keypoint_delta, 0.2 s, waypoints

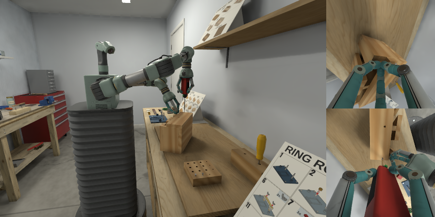R 151 126 1050, -1 100 -1, -66 0 75, 34, tips 0 -18 144, 26 15 144, -26 10 145. L 92 269 1067, 47 85 -24, 77 -26 58, 0, tips 0 8 146, 7 -3 147, -7 -3 147. Base. Camera 462, 0 22 97, 100 1 0

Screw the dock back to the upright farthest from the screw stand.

R498511502491500508511501486t497533477i465483480m550478447 L500510499500499500500499500t500496499i496503498m504503497 B500501500
